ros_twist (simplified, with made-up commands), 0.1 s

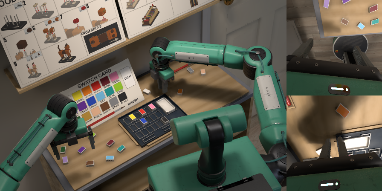R 687 -75 53, -1 1 -100, -96 -26 0, 20. L 401 341 167, 0 0 -100, 0 -100 0, 110. Base. Camera -605 333 1331, 70 -17 -70, -32 -95 -8

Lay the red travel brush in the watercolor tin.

right_twist: {linear: {x: 0.151, y: -0.162, z: -0.006}, angular: {x: 0.00, y: 0.00, z: 0.00}}
right_gripper: {position: 0.020}
left_twist: {linear: {x: 0.000, y: 0.000, z: 0.000}, angular: {x: 0.00, y: 0.00, z: 0.00}}
left_gripper: {position: 0.110}
cmd_vel: {linear: {x: 0.000, y: 0.000}, angular: {z: 0.00}}
